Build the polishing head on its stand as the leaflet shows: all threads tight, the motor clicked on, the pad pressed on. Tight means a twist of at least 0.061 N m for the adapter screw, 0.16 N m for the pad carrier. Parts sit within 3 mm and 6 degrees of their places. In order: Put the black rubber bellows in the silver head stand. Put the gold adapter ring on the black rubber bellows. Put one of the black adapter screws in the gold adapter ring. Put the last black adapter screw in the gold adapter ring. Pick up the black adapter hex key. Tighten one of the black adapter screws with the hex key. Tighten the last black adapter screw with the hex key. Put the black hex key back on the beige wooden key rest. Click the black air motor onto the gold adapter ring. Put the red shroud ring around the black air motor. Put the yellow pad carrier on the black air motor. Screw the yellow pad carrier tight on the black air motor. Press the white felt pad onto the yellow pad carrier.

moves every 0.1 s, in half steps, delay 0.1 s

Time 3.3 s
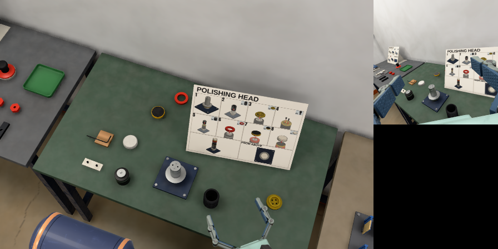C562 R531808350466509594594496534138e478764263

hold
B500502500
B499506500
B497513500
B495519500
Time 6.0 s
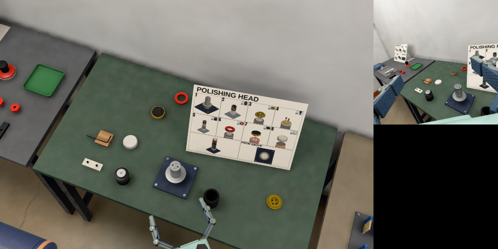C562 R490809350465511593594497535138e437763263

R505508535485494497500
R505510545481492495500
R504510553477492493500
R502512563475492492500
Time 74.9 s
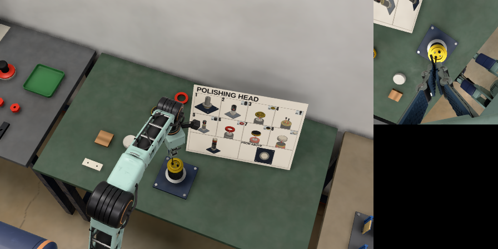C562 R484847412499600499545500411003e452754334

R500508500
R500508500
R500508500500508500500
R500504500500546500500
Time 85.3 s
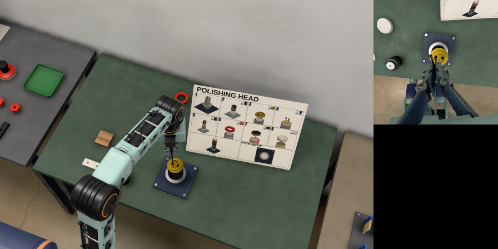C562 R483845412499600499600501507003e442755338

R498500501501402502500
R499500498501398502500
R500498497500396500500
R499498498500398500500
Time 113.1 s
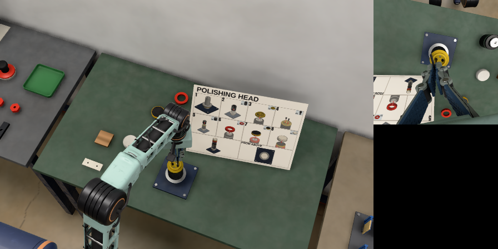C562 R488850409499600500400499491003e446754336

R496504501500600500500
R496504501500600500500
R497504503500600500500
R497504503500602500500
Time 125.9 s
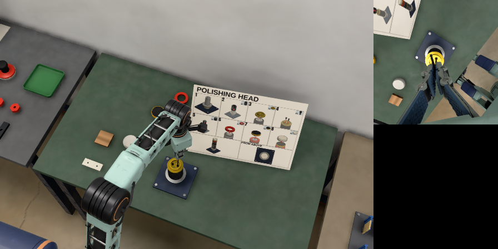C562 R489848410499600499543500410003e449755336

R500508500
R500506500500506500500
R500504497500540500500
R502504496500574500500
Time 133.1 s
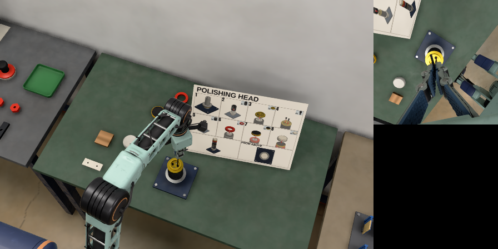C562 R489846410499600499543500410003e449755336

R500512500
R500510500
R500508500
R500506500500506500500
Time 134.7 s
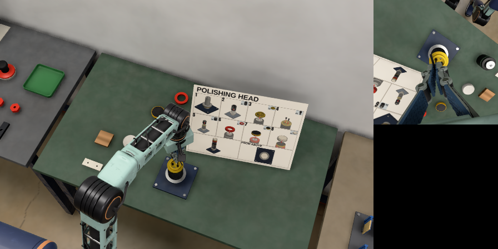C562 R489850409500600500408500461003e445754337

R496502501498586501500
R496502501500584500500
R496502501500586500500
R496502501498586501500
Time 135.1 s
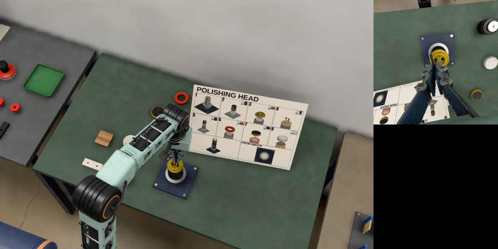C562 R488850409499600500404500527003e443754338

R497502503498588501500
R497502503498586501500
R497502503500586500500
R497502503500586500500
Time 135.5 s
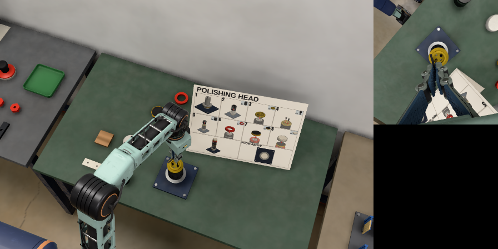C562 R487850409499600499441500581003e442755339

R498502504500586500500e487504513
R498502504498586501500
R499502506498586501500
R501502504500586500500
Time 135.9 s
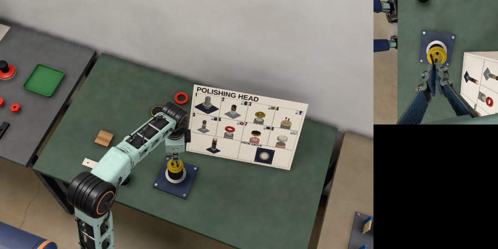C562 R487850410499600499503501600003e440755341

R500502503499588498500
R503502503499586498500
R503502503500586500500
R504502502500586500500
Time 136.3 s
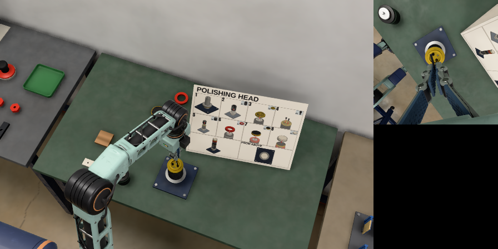C562 R487850411499600499564501577003e438756343

R503502500499586498500
R503502500497586500500
R504502499498588501500
R504500499498578501500
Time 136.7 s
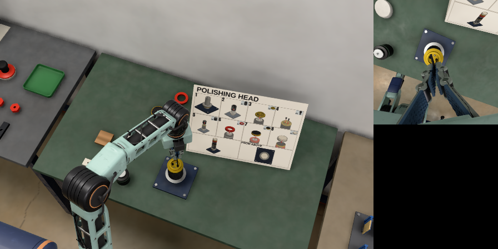C562 R488850411499600500598501521003e436757345

R502490499499536498500
R498478501499494498500
R497470500500472500500
R500474500500460500500
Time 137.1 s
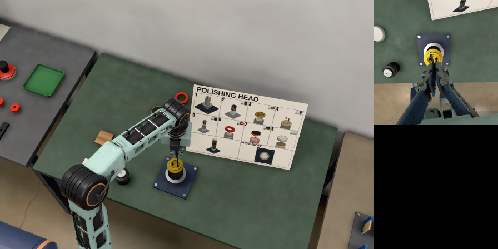C562 R488848411499600499600501491003e435757346

R498484501500442500500
R497496500500426503500
R496500498500420503500
R496500498501418502500
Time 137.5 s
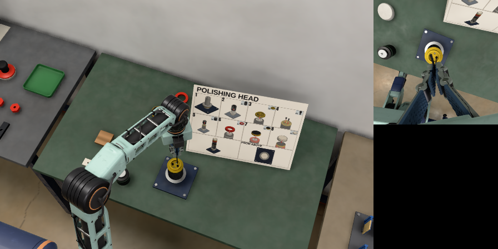C562 R488844411499600499597501526003e437756343

R496500498502416499500
R497500497500416500500
R497498497500418500500
R500500497500418500500
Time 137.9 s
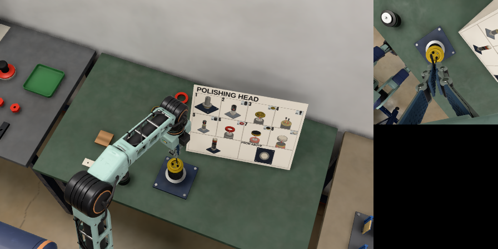C562 R487844411499600499556501583003e439755341

R499500496501418502500
R500500497501418502500
R500498497500416500500
R499500496500418500500
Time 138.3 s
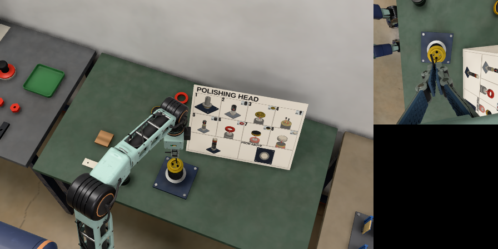C562 R487844410499600500496500600003e440755338

R502500496500420500500
R502500496500418500500
R503500497500418500500
R503500497500416500500
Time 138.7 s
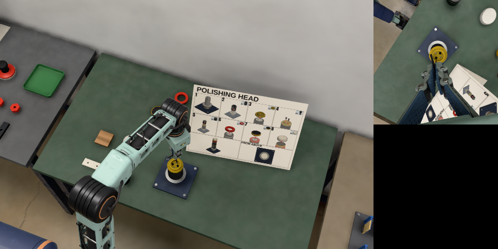C562 R487844409499600500438500578003e442754337

R503500497500418500500
R503500497500418500500
R503498500500418500500
R503498500500418500500
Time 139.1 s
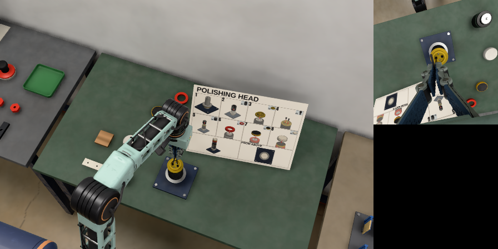C562 R488844408499600500403499525003e443754336

R503500500498418501500
R506500501500418500500
R506500501500418500500
R503500500500416500500
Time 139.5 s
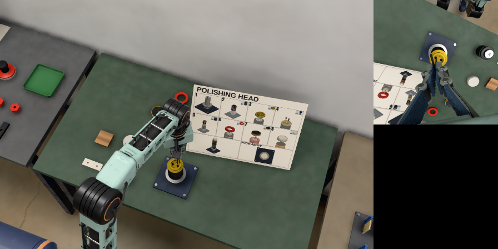C562 R489844409499600499407499464003e444754336

R503500503500418500500
R501500504501418502500
R501500504501418502500
R503500503500418500500e499502506
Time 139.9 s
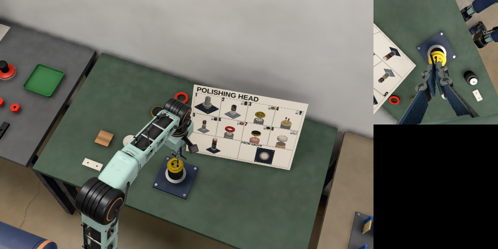C562 R489844409499600499447499415003e446754336

R501500504500416500500
R498500504500418500500
R501500502500420500500
R500498503500422500500
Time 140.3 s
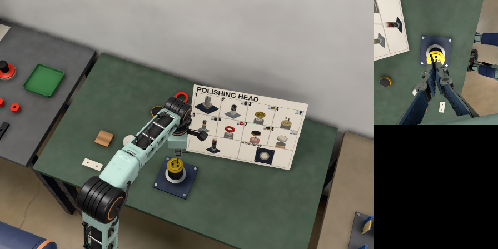C562 R489844410499600499507499400003e446755337

R500500503500452500500
hold
hold
R500500500500500500500
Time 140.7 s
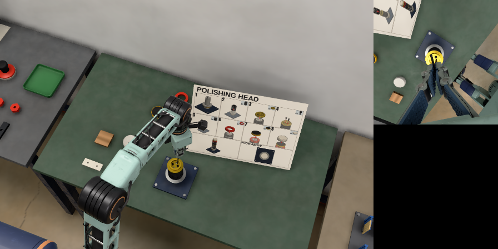C562 R489844410499600499543499410003e447755337

R500502500
R500512500500504500500
R500524500500506500500
R500524500500504500500
R500518500
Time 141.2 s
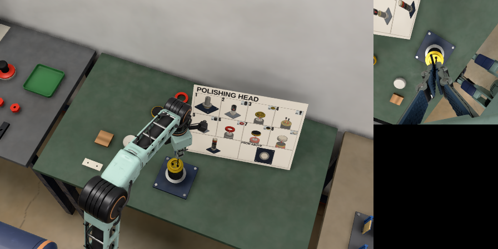C562 R489847410499600499541499409003e447755337

R500510500
R500508500
R500508500
R500508500500506500500
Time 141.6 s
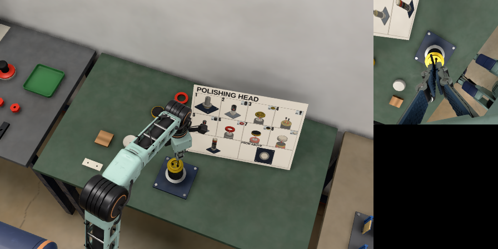C562 R489850411499600499541499409003e448755338

R502504499500540500500
R500504497500574500500
R499504496500590500500
R499504496500594500500
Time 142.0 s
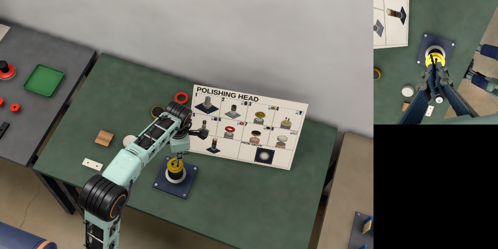C562 R489850410499600499513500401003e447755338

R499504496500592500500
R497504497497592500500
R497504497497592500500
R497504497500594500500
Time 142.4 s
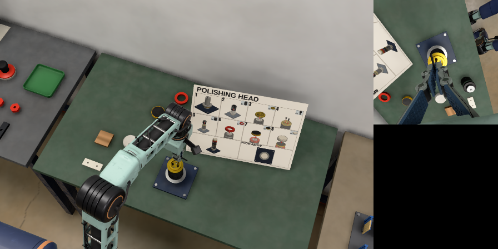C562 R489850409499600500445499416003e446755338

R496504498500592500500
R496504498500594500500
R494504499498594501500
R494504499500594500500
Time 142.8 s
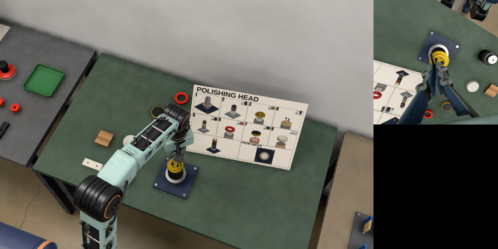C562 R489850409500600500404500472003e444755338

R496504501500592500500e486502508
R496504501498594501500
R496504501498592501500
R496504501500594500500
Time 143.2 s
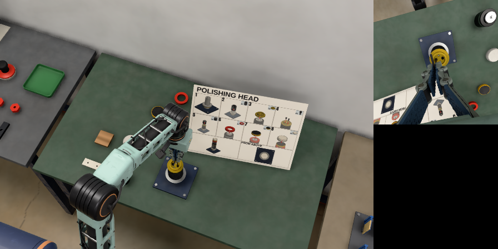C562 R488850409500600500409500540003e442755339

R496504501500594500500
R497504503498594501500
R498504504498594501500
R498504504500596500500
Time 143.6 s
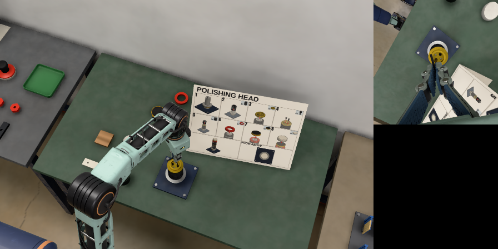C562 R487850409499600500457500590003e440755340

R498504504500594500500
R498504504500592500500
R498504504500594500500
R500504503500594500500
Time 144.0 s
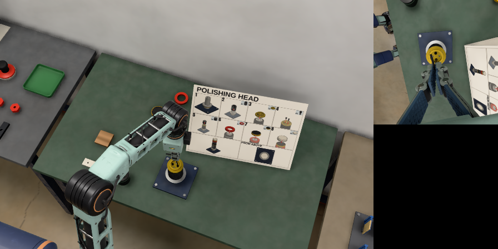C562 R487850410499600499526501597003e438756342

R501504504498594501500e483508521
R503504503498594501500
R503504503499594498500
R501504502499592498500
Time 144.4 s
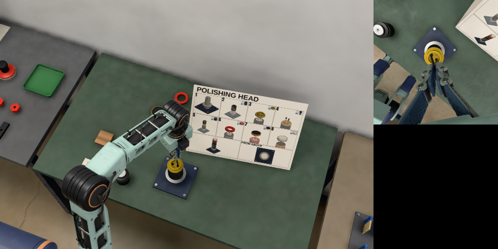C562 R488850411499600499583502556003e435757346

R503504500500594500500
R503502500500586500500
R500492500500542500500
R498478501497498500500
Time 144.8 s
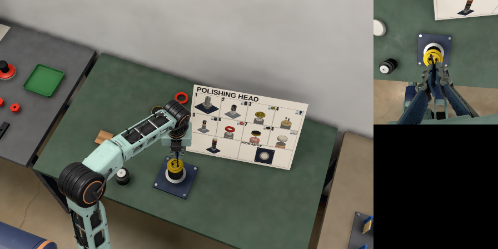C562 R488850411499600500600501492003e432758348

R497470500500472500500
R499474498501462502500
R499484498501444502500
R497494500498430501500
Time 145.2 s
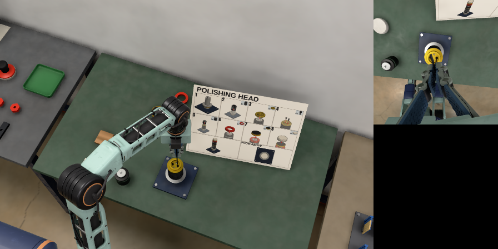C562 R488845411499600500600501506003e433757346

R497498500500424500500
R497500500500424500500
R497498497500422500500
R497498497500428500500
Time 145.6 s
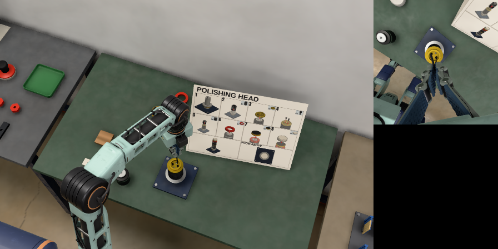C562 R487844411499600499585501552003e436756343

R499500498501454502500
hold
hold
hold
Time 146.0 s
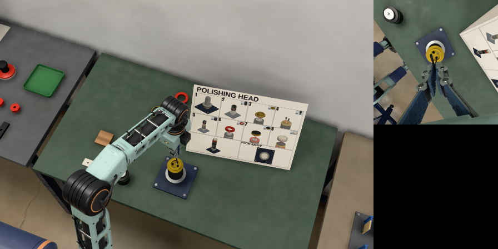C562 R487844411499600499556501583003e437756342

R500512500
R501524502500502500500
R501524502
R500518500
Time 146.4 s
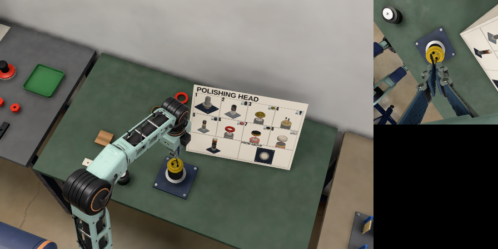C562 R487847411499600499557501582003e437756343

R500512500
R500510500
R500508500
R500508500499506498500
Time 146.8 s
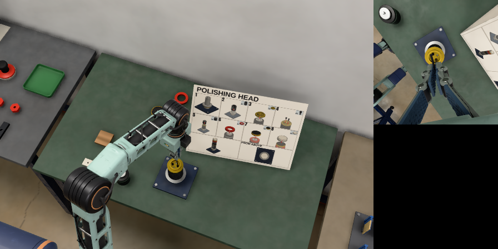C562 R487850411499600499557501582003e437756344

R501510502499534498500
R501510502500562500500e485506517
R503510500500576500500e484508518
R501510502497578500500
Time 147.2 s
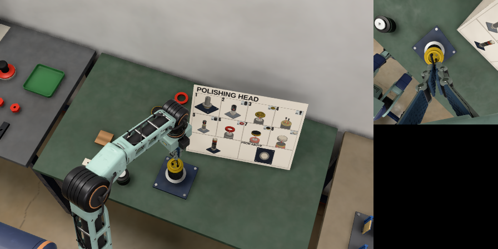C562 R487850411499600500575501566003e435757345

R503510500497578500500
R503510500497576500500
R504510499500578500500
R504510499500574500500
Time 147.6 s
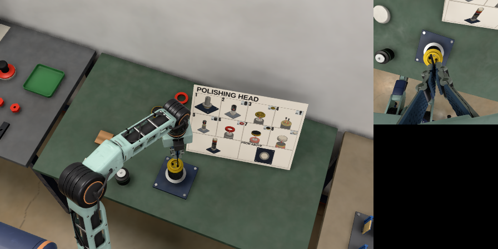C562 R488850412499600499599501514003e433758348

R502510499497546500500
R500510500497516500500
hold
hold
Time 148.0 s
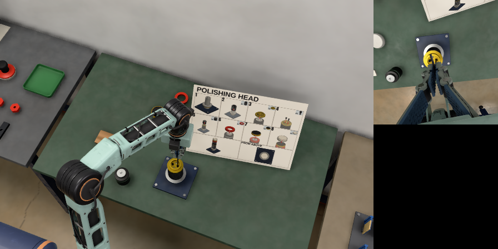C562 R489850412499600499598501479003e431759350

R499498498500486500500
R497484500500472500500
R497474500500466500500
R497474500500460500500
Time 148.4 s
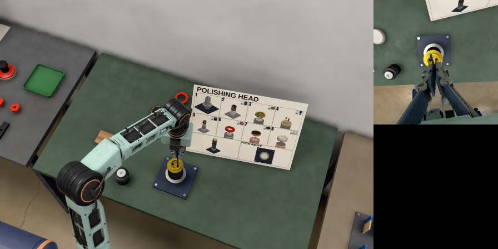C562 R489848412499600500599501489003e432759348

R497484500498446501500
R497494500498434501500
R499498498500430500500
R497498500501430502500
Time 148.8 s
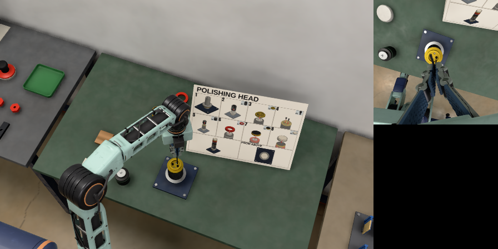C562 R488845411499600499596502529003e434757346

R496500498501428502500
R497500497500428500500
R497500497500428500500
R499500496500428500500
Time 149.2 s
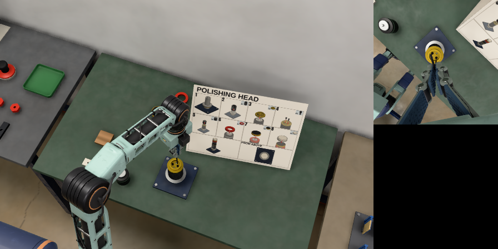C562 R487845411499600499567502574003e436756343

R500500497500430500500
R500498497501430502500
R497498497501428502500
R499500496500426500500
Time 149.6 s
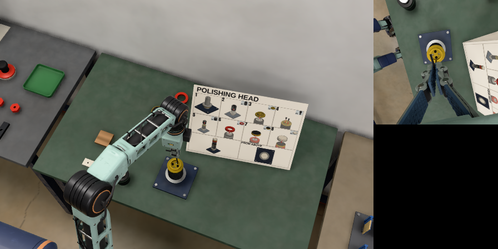C562 R487844410499600499518501598003e438755341

R500500497500428500500
R502500499500434500500
R502498499500458500500
R499500498500486500500
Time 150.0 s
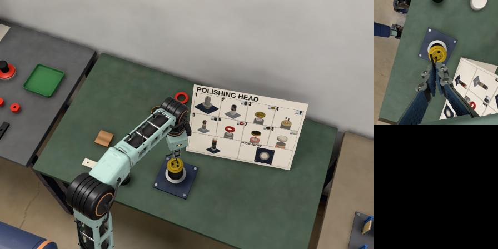C562 R487844410499600499464501593003e440755339

R500500500
R500500500
R500500500500496500500
R500500497500476500500
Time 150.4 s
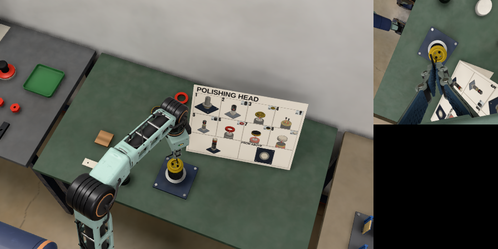C562 R487844409499600499458501591003e440755339

R500504497500458500500
R502514499501458502500
R500524500500466500500
R502522499500482500500
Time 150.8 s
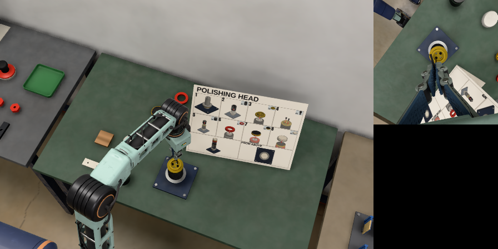C562 R487846409499600500437500578003e441755338

R500518500
R500512500
R500508500
R500506500
